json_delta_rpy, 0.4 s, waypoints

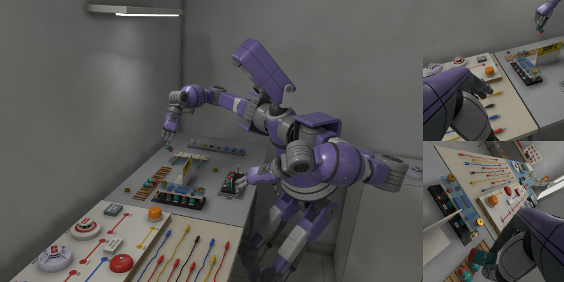R 456 -305 1010, 26 -11 -96, 41 91 1, 7, tips 15 32 124, 15 63 125, 7 45 63, -10 43 56. L 361 297 1062, -27 -33 -91, -76 65 0, 96, tips 15 12 123, 21 -106 124, 4 -106 125, -13 -107 122. Base. Camera 946 1104 1582, -42 -84 -35, -90 43 5

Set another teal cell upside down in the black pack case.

{"right": {"position": {"x": -22.8, "y": -9.9, "z": -2.5}, "rotation": {"roll": -2.6, "pitch": -5.7, "yaw": 2.9}, "grip": 0.00, "thumb": {"thumb_x": 1.5, "thumb_y": 17.0, "thumb_z": -5.5}, "index": {"index_x": 2.2, "index_y": -17.0, "index_z": -5.5}, "middle": {"middle_x": 0.0, "middle_y": -0.5, "middle_z": 0.4}, "ring": {"ring_x": 0.0, "ring_y": 0.0, "ring_z": -0.1}}, "left": {"position": {"x": 0.3, "y": 0.4, "z": 0.1}, "rotation": {"roll": 0.1, "pitch": 0.0, "yaw": 0.0}}, "base": {"forward": -0.2, "left": 0.2, "turn_left": 0.0}}
